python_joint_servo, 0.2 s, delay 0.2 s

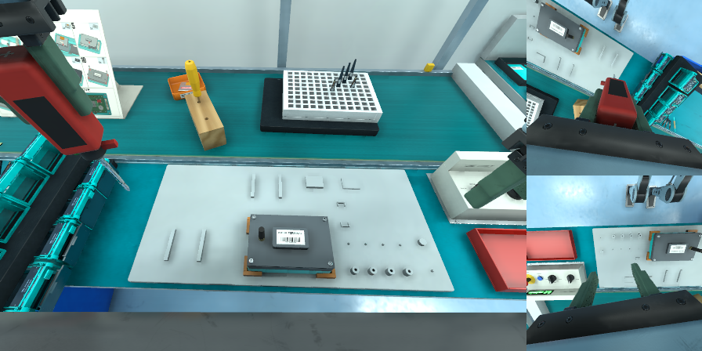R joints 144 70 -89 134 -68 101 -124, 345 -294 278, 1 0 -100, -17 98 -1, 59. L joints 145 50 -81 115 -61 108 -94, 399 221 364, -1 -1 -100, -25 97 0, 42. Torso joints 375. Base. Head 0 54. Camera 198 0 517, 58 0 -81, 0 -100 0
right.servo_j([2.505, 1.228, -1.549, 2.340, -1.180, 1.768, -2.163])
right.gripper.move(0.059)
left.servo_j([2.533, 0.865, -1.415, 2.001, -1.064, 1.879, -1.642])
left.gripper.move(0.042)
torso.move(0.375)
base.move(0.000, 0.000, 0.000)
head.move(0.001, 0.948)

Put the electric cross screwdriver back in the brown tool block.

right.servo_j([2.496, 1.222, -1.556, 2.325, -1.190, 1.766, -2.175])
left.servo_j([2.526, 0.854, -1.420, 1.982, -1.072, 1.881, -1.651])
left.gripper.move(0.032)
base.move(0.011, 0.000, -0.023)
